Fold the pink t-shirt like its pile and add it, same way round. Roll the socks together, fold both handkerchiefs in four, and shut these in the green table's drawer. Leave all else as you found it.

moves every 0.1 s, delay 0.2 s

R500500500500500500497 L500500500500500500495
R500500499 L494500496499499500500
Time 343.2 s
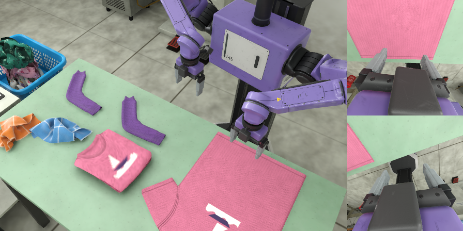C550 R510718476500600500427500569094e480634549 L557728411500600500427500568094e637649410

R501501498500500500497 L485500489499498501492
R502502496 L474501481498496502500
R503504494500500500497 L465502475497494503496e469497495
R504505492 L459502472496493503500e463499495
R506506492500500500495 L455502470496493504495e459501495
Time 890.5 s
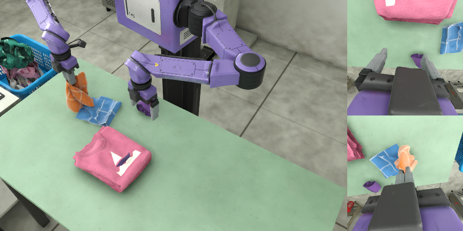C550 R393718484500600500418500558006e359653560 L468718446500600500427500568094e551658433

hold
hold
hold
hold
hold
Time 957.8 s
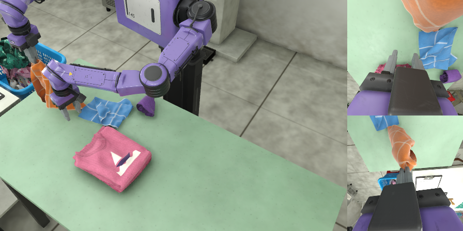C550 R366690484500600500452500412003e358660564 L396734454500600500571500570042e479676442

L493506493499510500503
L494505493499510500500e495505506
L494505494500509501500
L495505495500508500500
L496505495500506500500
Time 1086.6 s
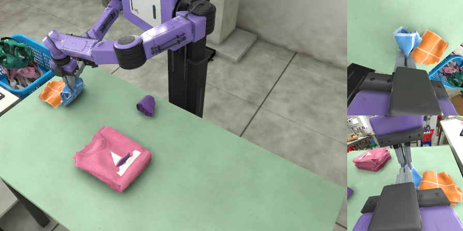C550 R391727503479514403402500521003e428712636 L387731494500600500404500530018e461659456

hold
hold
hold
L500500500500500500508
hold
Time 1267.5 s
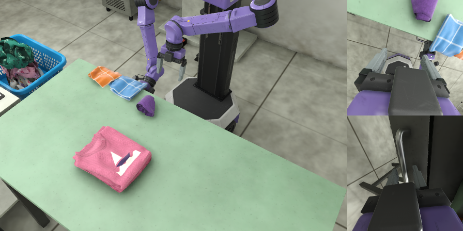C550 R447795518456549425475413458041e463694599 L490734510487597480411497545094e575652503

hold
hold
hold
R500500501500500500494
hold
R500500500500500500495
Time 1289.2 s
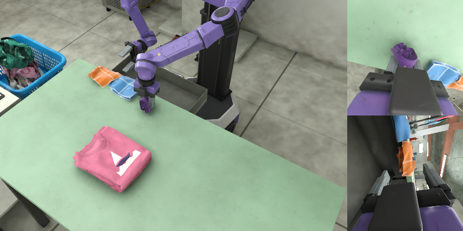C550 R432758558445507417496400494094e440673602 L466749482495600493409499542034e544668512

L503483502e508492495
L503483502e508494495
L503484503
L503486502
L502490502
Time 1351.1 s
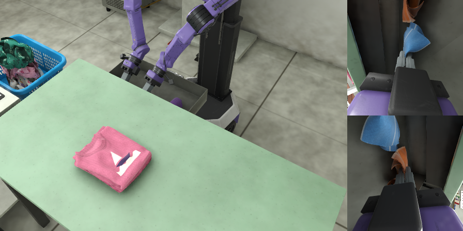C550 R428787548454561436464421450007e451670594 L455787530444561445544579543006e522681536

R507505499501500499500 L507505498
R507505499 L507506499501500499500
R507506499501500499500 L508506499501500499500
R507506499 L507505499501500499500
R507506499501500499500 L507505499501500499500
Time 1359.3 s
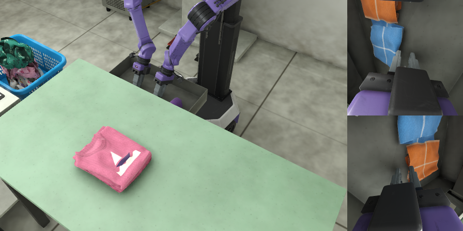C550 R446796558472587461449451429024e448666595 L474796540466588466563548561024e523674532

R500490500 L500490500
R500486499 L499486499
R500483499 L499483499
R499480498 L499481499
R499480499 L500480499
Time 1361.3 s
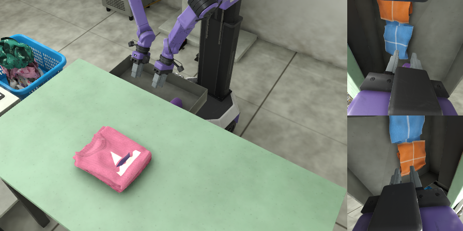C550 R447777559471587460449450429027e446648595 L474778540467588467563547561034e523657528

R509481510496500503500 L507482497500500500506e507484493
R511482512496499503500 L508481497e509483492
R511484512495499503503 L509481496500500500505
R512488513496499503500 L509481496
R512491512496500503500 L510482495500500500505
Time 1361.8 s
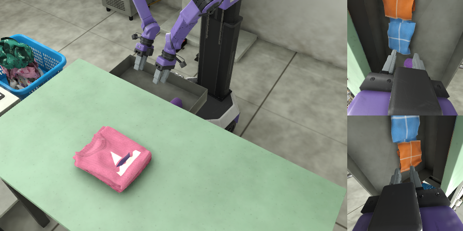C550 R451769564468583455452444432030e445643597 L477770539466588467563547561050e526649525

R512496512496500503500 L512484494
R514499512496500503503 L514485492500499500505
R516500513496499503500 L517484489
R518501513496499502500 L520484487500499500505
R520501514496499502500 L524483484500498500500
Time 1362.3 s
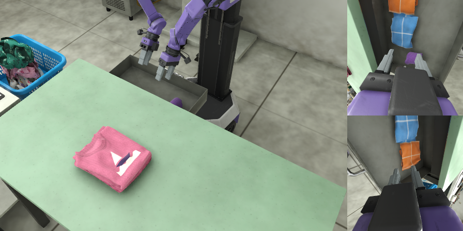C550 R457767569464579449455438435033e445646597 L483762535467588467563547562060e531641522

R521501514496499503500 L527483483500498501504
R522501515496499503500 L530483481499497501500
R522502514495499503503 L533484480499497500505
R523502514495499503500 L534485479499497500500
R523502514496499503500 L534485478499497500505
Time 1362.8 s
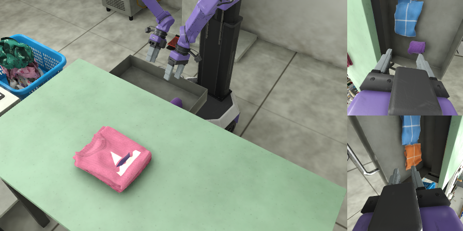C550 R466767576462574444459432439036e447654595 L495754527467588465560548564074e543633517

R524502513496500503500 L534485478500497500500
R523502512496500503500 L534485478500496500505
R522502512496500502500e503529503 L534487479499496501500
R521502512496499502503e495532509 L533488479499496501505
R519502511497499502500e496531510 L531489480499497500500
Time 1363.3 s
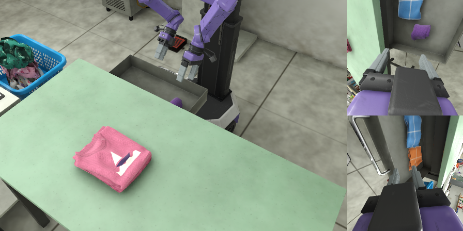C550 R477768581460568439463427443036e451666593 L511747517468587463557549566084e559626512

R518503510497499502500 L528490482499497500505
R516502508 L525491485
R514502507498500501500 L521493487500498500500
R509501504 L514496491500498500500
hold
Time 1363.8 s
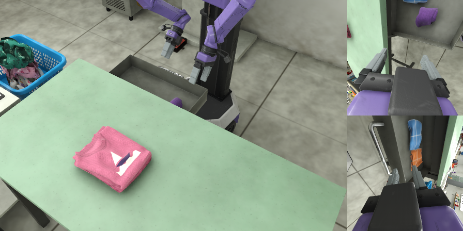C550 R485769586458565436465424446039e451677596 L523743509469587461554550568094e574621512

R501500501
hold
hold
R502505501498499501500
R505510502497499502500
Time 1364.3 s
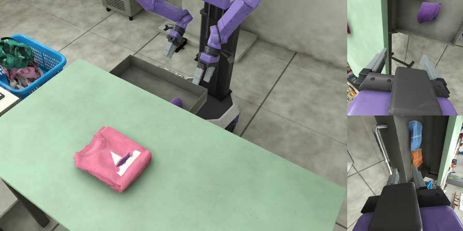C550 R486769586458564436465423446039e452678596 L525743508469587460553550569094e576620512

R507514502496499503500
R508516503495499503500
R509519502494499503500
R509520502494499503500
R509521501495499503500
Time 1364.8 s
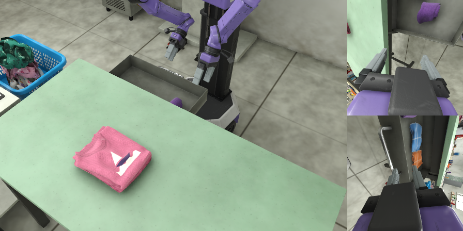C550 R489776587457558431469418451039e456688598 L525743508470587460553550569094e575620512

R509521501495499503500e510528515
R508520501495499503500e505528518
R506519501496499503500e505525517
R505517501497498502500
R503515500498499501500
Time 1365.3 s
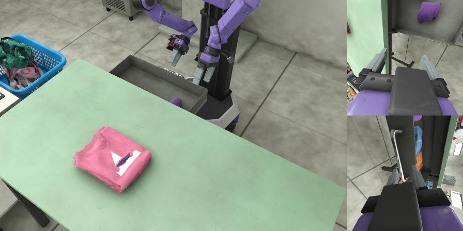C550 R492785587455550426474413457039e461700604 L525743508469587460553550569094e576620512

R501513498
R498511494
R495510490
R492509487
R490509485
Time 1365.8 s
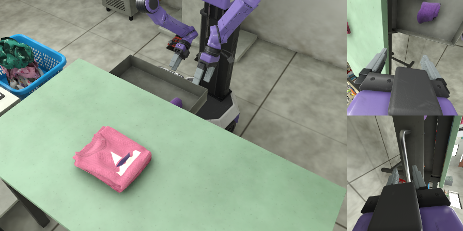C550 R492791586455548425475412459039e464703605 L525743508469587460553550569094e575620512

R491508485500500500497e499496498
R492506487e497498500
R494504491
hold
R499500498
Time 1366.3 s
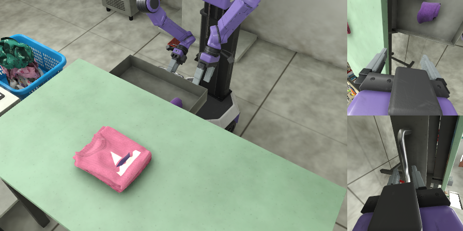C550 R489794579455548425475412459036e465702604 L525743508469587460553550569094e575620512

hold
R500500500500500500496
hold
R500500500500500500496
hold
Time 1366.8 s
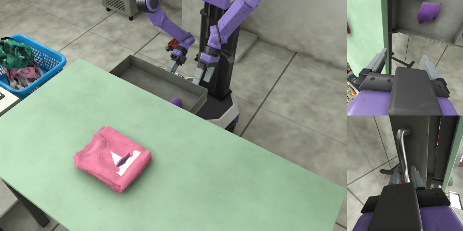C550 R488794579455548425476412459032e465702604 L525743508469587460553550569094e575620512

R500500500500500500496
hold
R500500500500500500496
hold
R500500500500500500496
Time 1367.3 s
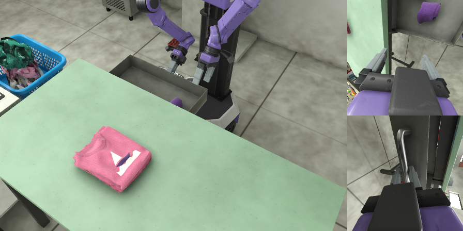C550 R488794579455548425476412459020e465702604 L525743508469587460553550569094e575620512

hold
R500501501501500500496
hold
R500502501501500500496
hold
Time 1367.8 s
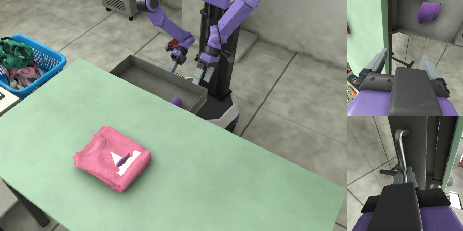C550 R488794579455547425476412459014e464701604 L525743508469587460553550569094e575620512

R500503502501500500497
R500503502501499500497
R500503502501499501497
R500503502502499501497
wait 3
R500503501502500501497
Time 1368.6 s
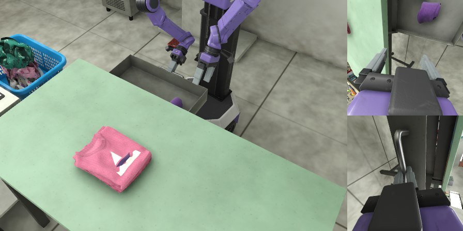C550 R488794579455547424475412460012e464701604 L525743508469587460553550569094e575620512

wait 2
R499502500502499501497
R498501499
R497501497
R495500495
R494500492
R492500490
R491500488
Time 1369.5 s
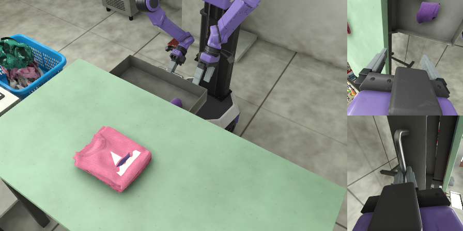C550 R487794577455548424474412459012e464700603 L525743508469587460553550569094e575620512

R490500486
R489500484
R488500483
R486500481e494494498
R486500481e489496502
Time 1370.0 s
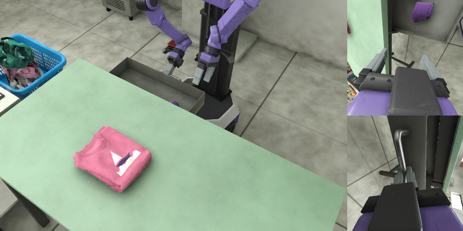C550 R483794571455548424474412459012e464697600 L525743508469587460553550569094e575620512

R485500480e490496501
R485500479
R484500478
R484500477
R483500477
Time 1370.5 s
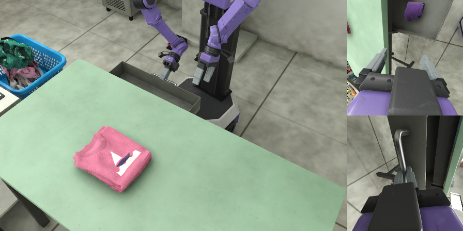C550 R477794562455548424475412459012e461694600 L525743508469587460553550569094e575620512

R483500476
R483500476
R483500476
R483500476
R483500476
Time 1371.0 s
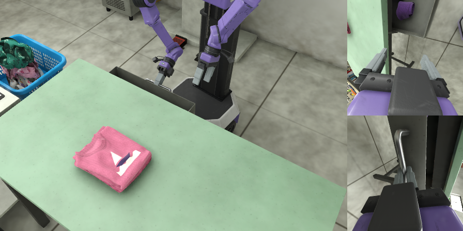C550 R470794552455548424475412459012e461690597 L525743508469587460553550569094e575620512

R483500476
R484500477
R484500477
R484500477
R485500478
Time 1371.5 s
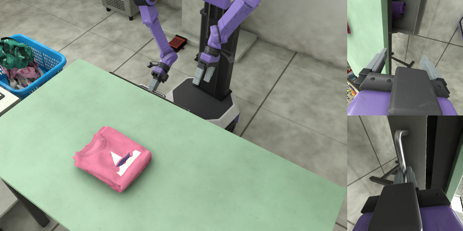C550 R463794541455548424475412459012e462688596 L525743508469587460553550569094e575620512

R485500479
R486500480
R486500481
R487500482
R488500483
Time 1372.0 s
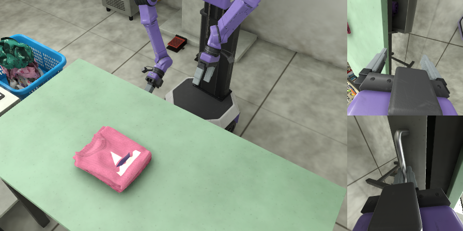C550 R456794531455548424475412459012e463688595 L525743508469587460553550569094e575620512

R489500484
R490500485
R491500487
R492500489
R494500492
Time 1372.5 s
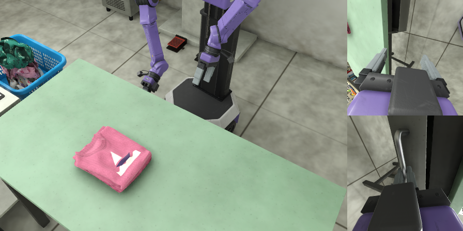C550 R451794524455548424475412459012e465690595 L525743508469587460553550569094e575620512

R495500493
R496500494
R497500496
R498500498
hold
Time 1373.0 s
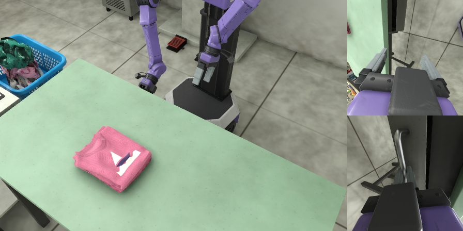C550 R449794521455548425475412459012e465691596 L525743508469587460553550569094e575620512

hold
R499500498
R498500498
R498500497
R498500497
R497500496
R497500496
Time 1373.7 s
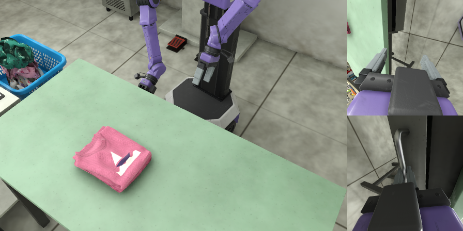C550 R449794520455548425475412459012e466691596 L525743508469587460553550569094e575620512

R497500496
R497500496
R497500496
R497500496
R497500497
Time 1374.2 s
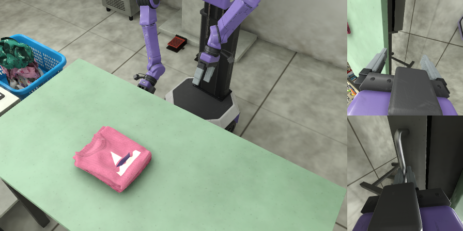C550 R448794519455548425475412459012e466692596 L525743508469587460553550569094e575620512

R498500497
hold
hold
hold
hold
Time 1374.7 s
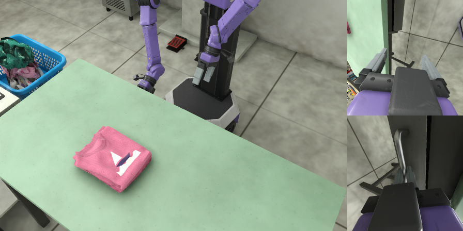C550 R447794518455548425474412459012e466692596 L525743508469587460553550569094e575620512

R497500496
hold
hold
R496500495
hold
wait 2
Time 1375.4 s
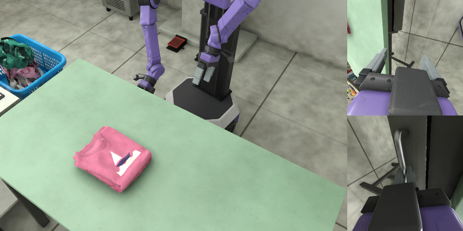C550 R447794518455548425474412459012e466692596 L525742509469586460553550569094e575620512

hold
hold
hold
R496500495500500501510
R497500495500500501506
R498501497500500501506
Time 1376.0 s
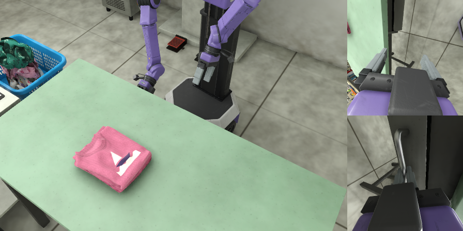C550 R447793518455548425474412459021e466692596 L525742509469587460553550569094e575620512

R499500499500500500500
hold
hold
hold
R500500500500500500495
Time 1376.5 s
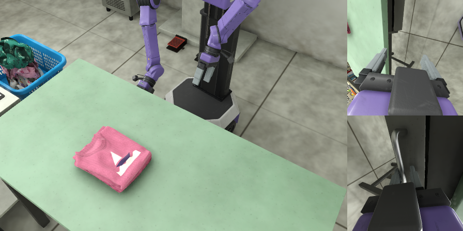C550 R446793517455548425475412459027e466692596 L525743508470587460553550569094e576620512

R500500500500500500540
R501499502500500500540
R502499504500500500532
R502495504
R502494504499500501491
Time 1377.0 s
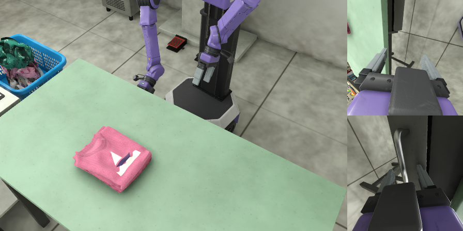C550 R447794518455549425474413459075e466692596 L525743508470587460553550569094e575620512

R505495508
R506495510500500500489
R506494512
R507494512500499500490e491490498
R508493513e490490499
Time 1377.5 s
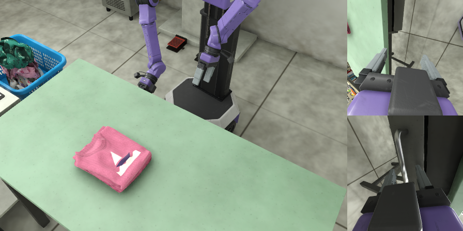C550 R449791522455548425475412459056e464688595 L525743508469587460553550569094e575620512

R508492513500500500491e491489498
R508491513e494488497
R508491513501500500507e494488497
R506489515
R505487518501500500507
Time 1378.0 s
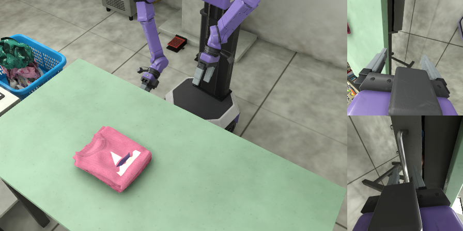C550 R453788528455548425475412459044e461682593 L525743508470587460553550569094e575620512

R503484522502500499500
R500480525504500498508
R497476529505501497500
R495473532505501497507
R493472535506501496500
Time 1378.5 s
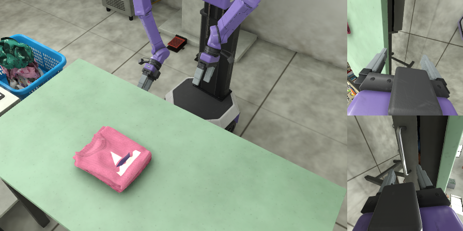C550 R454780538456553427473415455059e455671592 L525743508469587460553550569094e575620512

R492471536507501496507
R491470536507501496500
R491470535507501496507
R490472533506502496500
R490474531506502496508
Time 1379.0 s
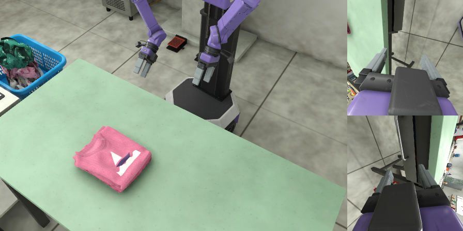C550 R451766554459562433467422447080e447653595 L525743508469587460553550569094e575620512

R491478528506501497500
R492481524505501497507
R494486518504501498500
R496490511
R498495506
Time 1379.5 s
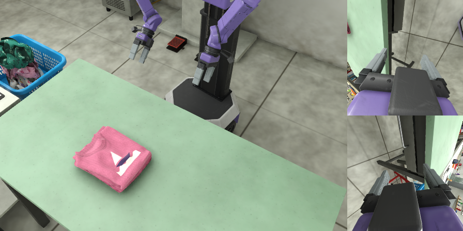C550 R447757566461570440462428442094e443638600 L525743508469587460553550569094e575620512

hold
hold
hold
hold
hold
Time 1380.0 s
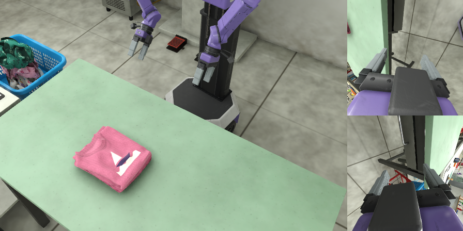C550 R447755567461570440462429441094e443637601 L525743508470587460553550569094e575620512

hold
hold
hold
hold
hold
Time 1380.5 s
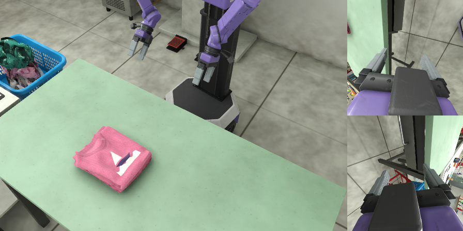C550 R447755567461570440462429441094e443637601 L525743508469587460553550569094e575620512

done
